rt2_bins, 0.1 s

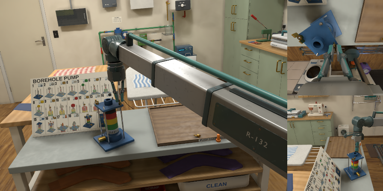R 793 403 213, 0 0 -100, 2 -100 0, 9. Camera -205 356 581, 94 -5 -35, -9 -99 -8

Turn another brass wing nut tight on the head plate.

0 128 128 128 128 128 128 165
